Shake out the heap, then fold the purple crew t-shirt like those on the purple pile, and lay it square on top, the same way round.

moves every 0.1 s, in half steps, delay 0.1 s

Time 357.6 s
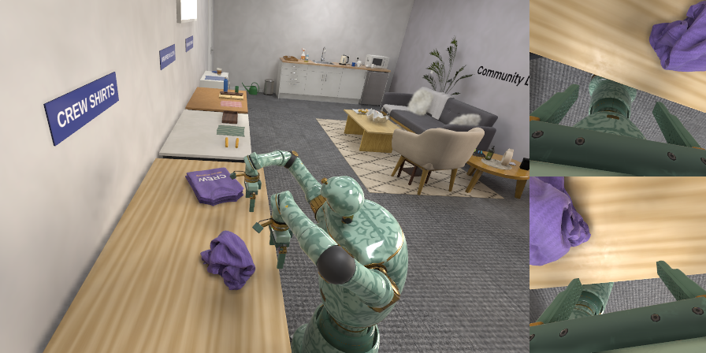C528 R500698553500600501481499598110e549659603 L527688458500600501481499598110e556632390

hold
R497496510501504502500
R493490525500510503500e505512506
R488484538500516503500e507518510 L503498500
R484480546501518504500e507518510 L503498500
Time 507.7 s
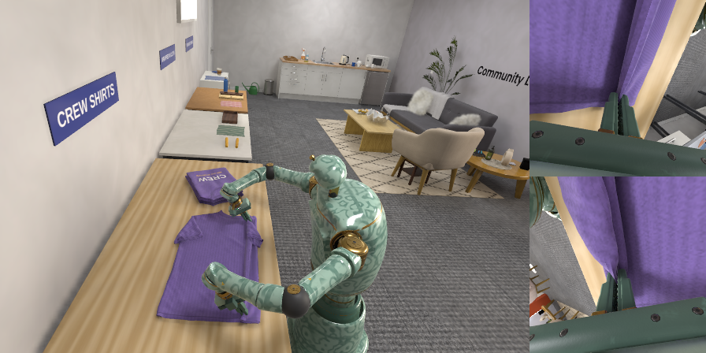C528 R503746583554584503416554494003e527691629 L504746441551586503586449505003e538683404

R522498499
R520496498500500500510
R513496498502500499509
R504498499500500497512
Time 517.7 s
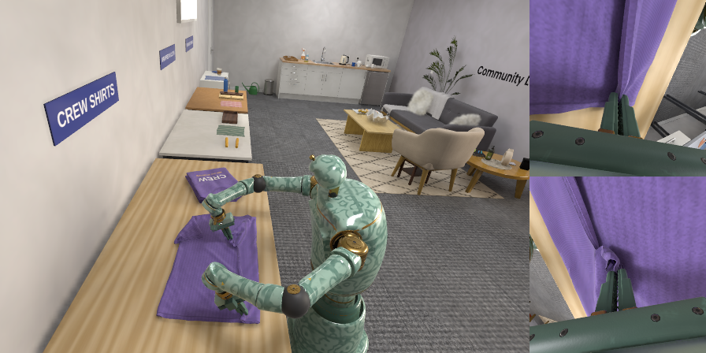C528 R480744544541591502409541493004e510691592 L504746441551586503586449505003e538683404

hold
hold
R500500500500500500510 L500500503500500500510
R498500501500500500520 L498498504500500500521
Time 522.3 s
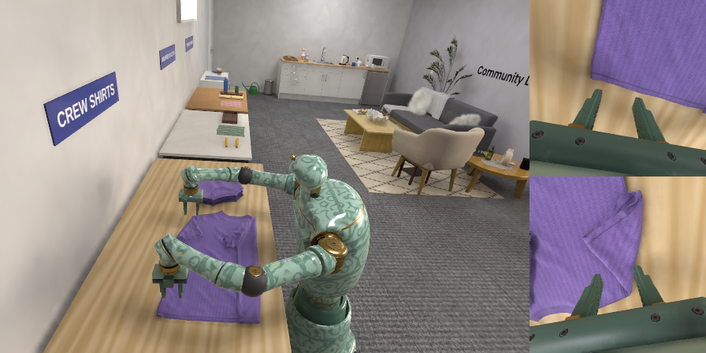C528 R429726564500600500400500493046e491684598 L437726439500600500600500507046e506678416

B512501500
B510501500
B508501500
B506501500
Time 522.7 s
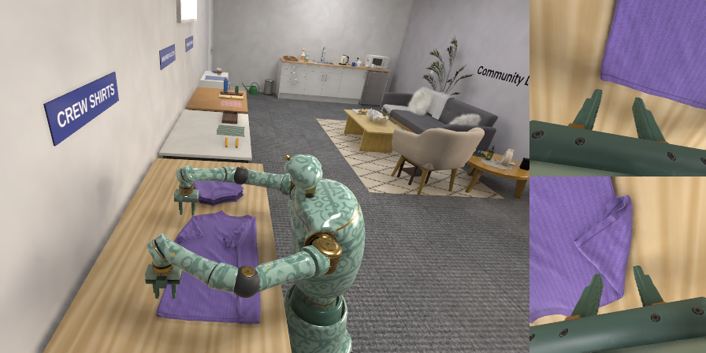C528 R424726563500600500400500494046e486684597 L432726438500600500600500507046e501678415

B504500500
hold
hold
hold
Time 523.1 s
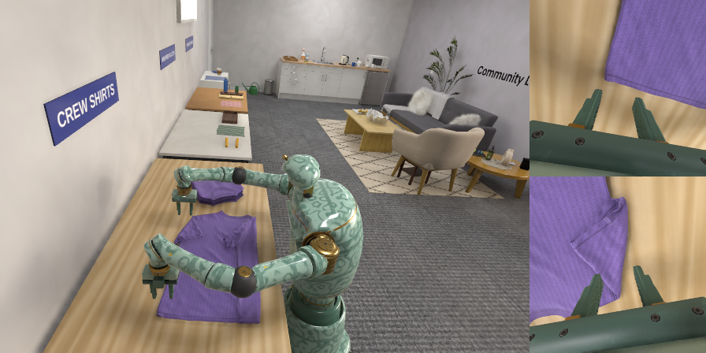C528 R422726563500600500400500494046e485684597 L430726438500600500600500507046e499678415

hold
hold
R497516502 L492516506
R492534506 L481532511
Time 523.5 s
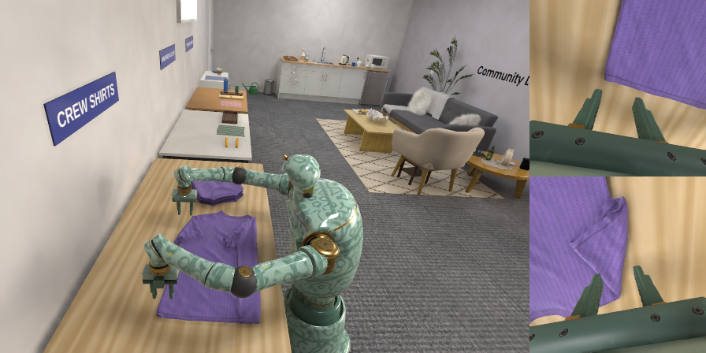C528 R422726563500600500400500494046e485684597 L430726438500600500600500507046e499678415

R489544508 L474542516
R489542508498500501500 L474540516
R491540509 L478540514
R493540507 L478540511
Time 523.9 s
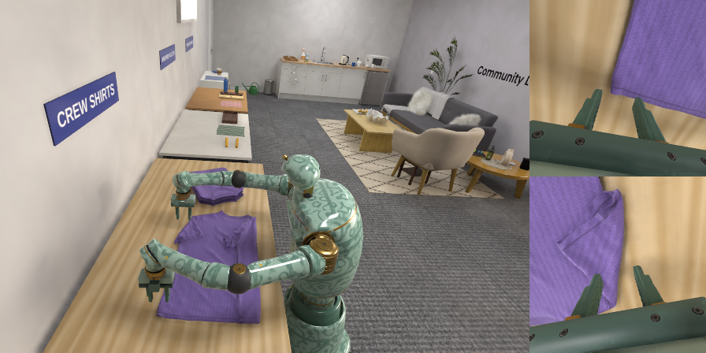C528 R420735565500600500400500494046e485689596 L425735441501600501600499507046e496682422

R495536504 L486536508
R498530501 L495530504
R500524500 L500526500
R500524500 L502526499
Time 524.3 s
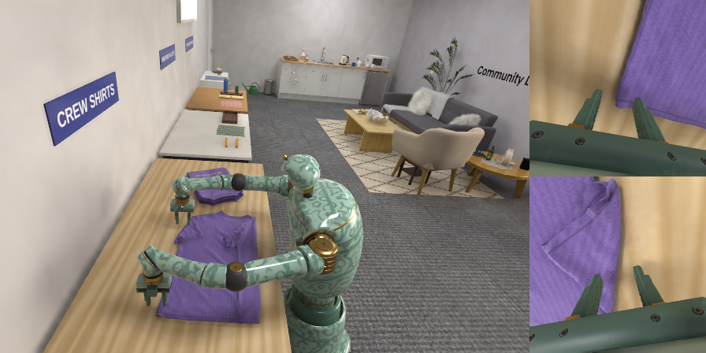C528 R419743565500600500400500493046e485693595 L423743442501600500600499507046e494686427

R500526500 L500526500
R502524499 L502526499
R503514500 L500514500
L503504500
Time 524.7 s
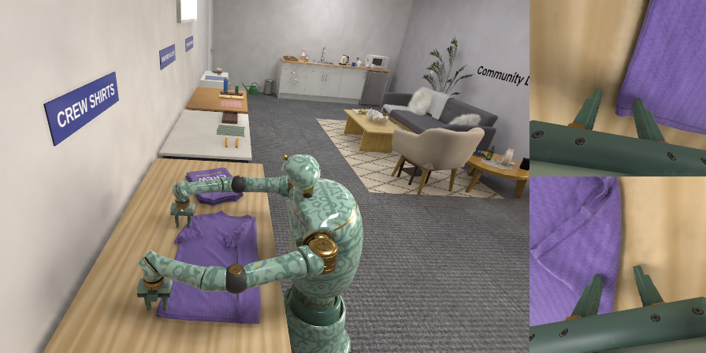C528 R419748565500600500400500493046e485696594 L423749442500600500600500507046e494689428

hold
hold
hold
L500498500
R500500500 L500500500
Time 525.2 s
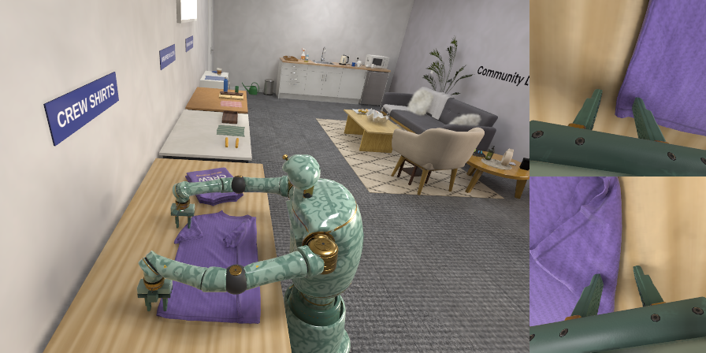C528 R419749565500600500400500493046e485696594 L423749442500600500600500507046e494689428

R500502500
R502502499 L501502502
R502502499 L501504502
R503502500 L502504499
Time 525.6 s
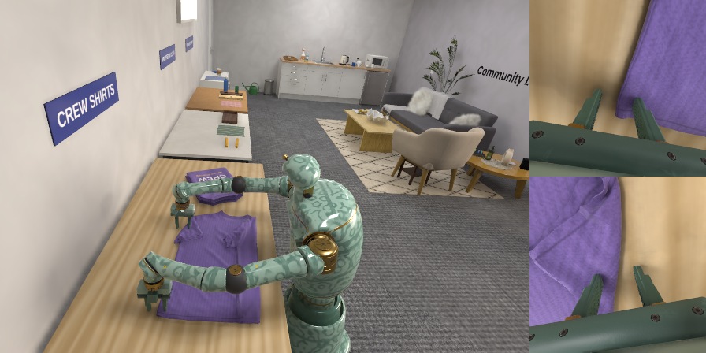C528 R419749565500600500400500493046e485696594 L423749442500600500600500507046e494690428

R501504502 L502504499
R501504502
R502504499 L501502502
R502502499 L501504502
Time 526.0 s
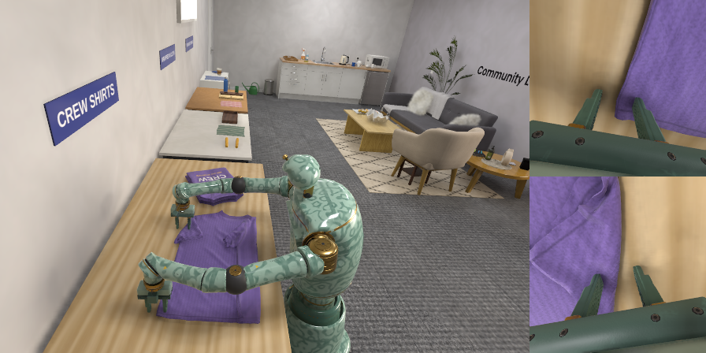C528 R419750565500600500400500493046e485697594 L423750442500600500600500507046e494690428

R500504500 L500504500
L500504500
hold
R503502500500500500494 L503504500498500501493
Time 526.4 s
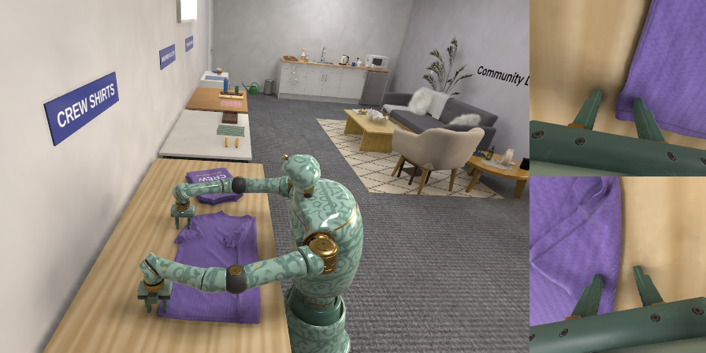C528 R419750565500600500400500493046e485697593 L423751442500600500600500507046e494690429

R506502501 L506504501
R508502501500500500493 L507504500500500500491
R508502501 L507504500
R508502501500500500493 L507504500500500500493
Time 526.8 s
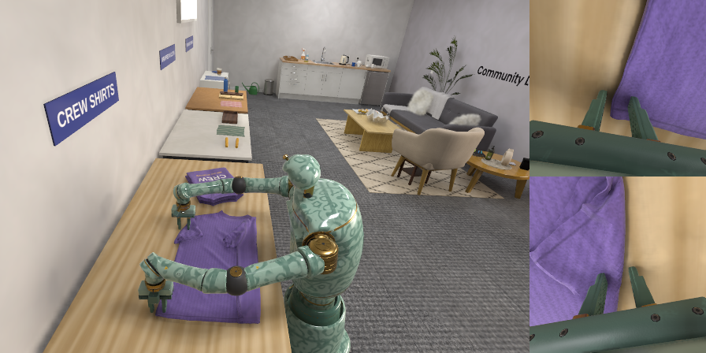C528 R420751565500600500400500493033e486697595 L424751443500600500600500507033e494691427

R508502501 L510504500
R508502501500500500492 L509504499500500500494
R508502501 L509504499
R507504500500500500494 L507504500500500500491
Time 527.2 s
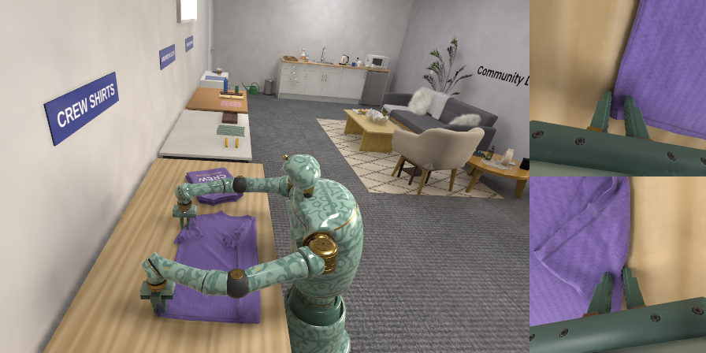C528 R422751565500600500400500493018e486698597 L425751443500600500600500507019e495691425

R508502501 L510504500
R508504501500500500496 L508504501500500500497
R508504501 L509504499
R508502501500500500495 L509504499500500500495
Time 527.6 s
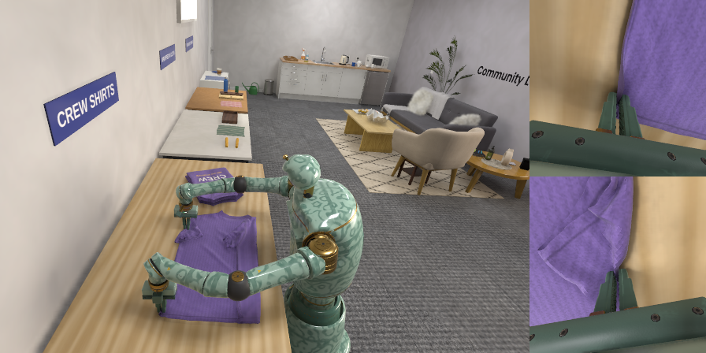C528 R423751565500600500400500493006e487698598 L427751443500600500600500507006e496691423

R508502501 L509504499
R507504503 L507504500
hold
hold
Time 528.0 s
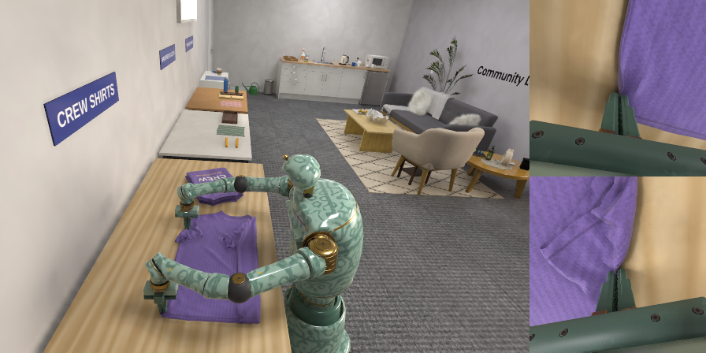C528 R424751566500600500400500493003e488698600 L428751443500600500600500507002e497691421

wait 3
R504470502499500506500 L505470496499500506500
R507440503500500510500 L508438494498500511500
R512434503501500514500 L514430495498500514500
R517452503499500513500 L520450498499500513500
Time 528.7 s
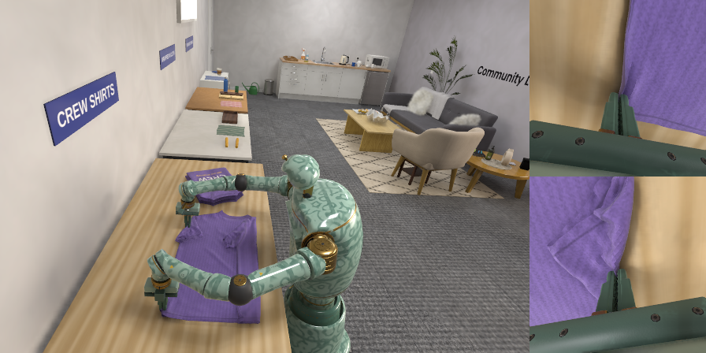C528 R425745566496600500400496493003e488696603 L428745442496600499600504507002e499688416

R518466504498500514500 L523466498499500513500
R522470504498500514500 L526468499499500513500
R530472503498500514500 L533470498501500514500
R532476504499500513500 L538474498501500514500
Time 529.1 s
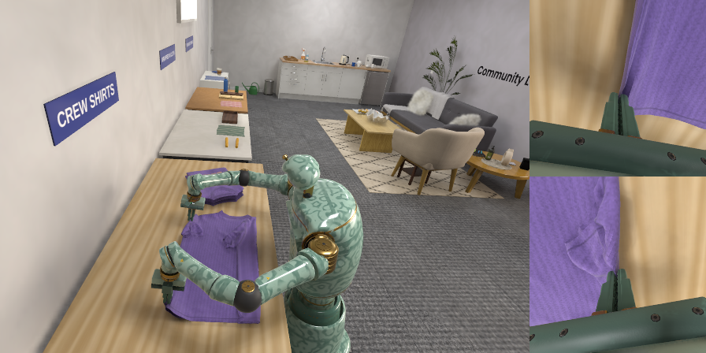C528 R428736566485599499401485493003e492694611 L433736442486599498599515507002e504685407

R532480504499500513500 L540480498499500513500
R535484504499500513500 L542484500499500513500
R538488505499500513500 L544490500499500513500
R538492505498500514500 L547494501499500513500
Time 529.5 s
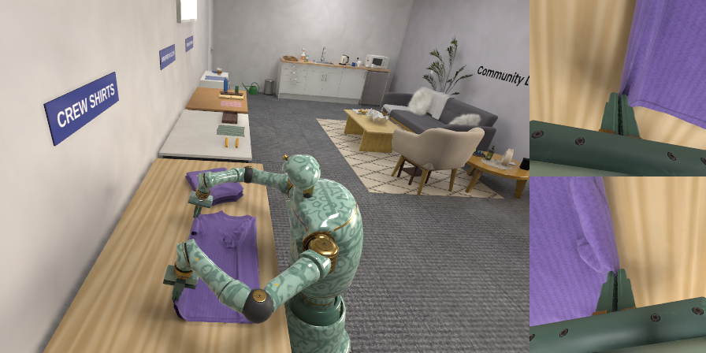C528 R435732567475597499403475493003e497693619 L441731441475597498597525507002e512683398

R538498505498500514500 L546498502499500513500
R540502504499500513500 L546504502499502513500
R538506502499500513500 L544510503499500513500
R537510503499500513500 L544514503498500514500
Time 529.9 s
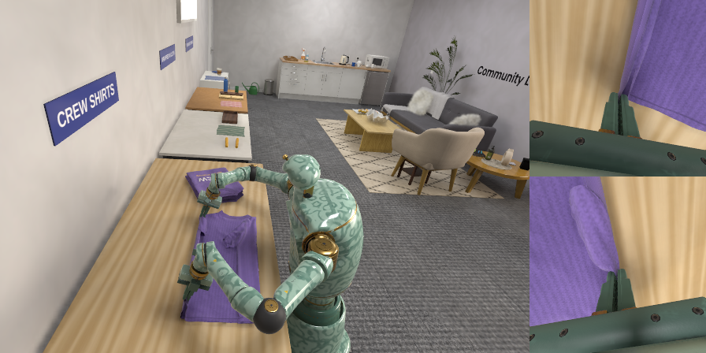C528 R443731568465594498407465494003e503694627 L450730442465594498593535506002e520684391

R534514503499500513500 L540518504498500514500
R531520502498500514500 L537522503499500513500
R528522502498500514500 L533526501499500513500
R526526501499500513500 L530530501498500514500
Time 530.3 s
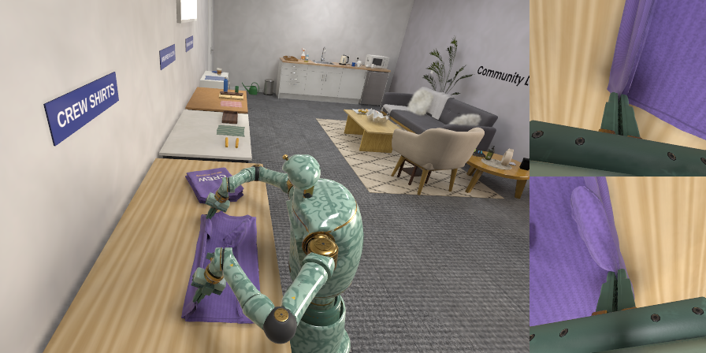C528 R450734568455589497411455494003e509696632 L459734442456590497589544506002e528687386

R521528502499500513500 L524532502498500514500
R517530503498500514500 L518534502499500513500
R511532502498500514500 L514536502501500514500
R507530500499500513500 L510536500501500514500
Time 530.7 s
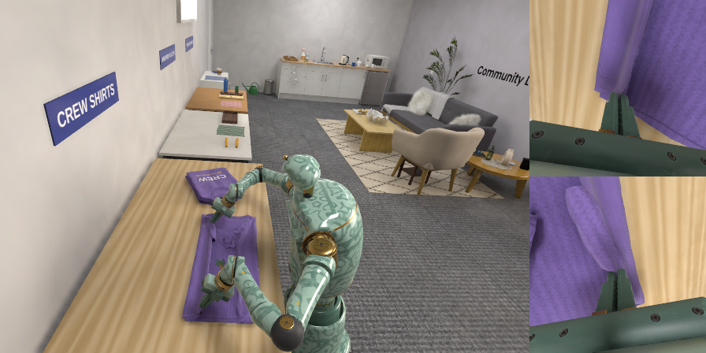C528 R454740568447585496416447494003e514700635 L464741442447585496585553506002e533691384

R503518500499500508500 L506522501499502508500
hold
L503500500500500500500
L502500499
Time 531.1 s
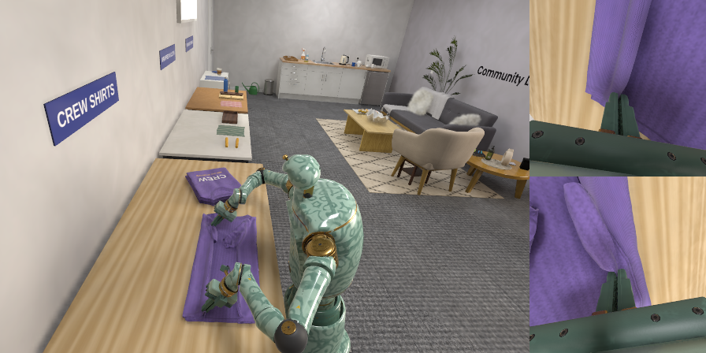C528 R455744569442581496419441495003e517703636 L465746443442581496581558505002e535694383

hold
hold
hold
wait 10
R507500500
